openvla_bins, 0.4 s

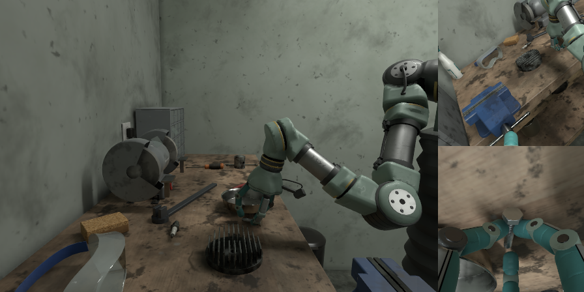R 95 196 695, -24 93 27, -80 -4 -59, 22, tips 0 -11 146, 9 6 147, -31 18 147. L 421 9 285, -87 3 50, 48 -26 84, 142, tips 0 82 147, 71 -41 147, -71 -41 147. Camera 1209, 1 -99 -17

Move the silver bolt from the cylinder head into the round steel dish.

128 116 126 128 128 128 12 128 128 128 128 128 128 128 128 128 128 128 128 128 128 128 255 128 128 128 128 128 128 128 128 128
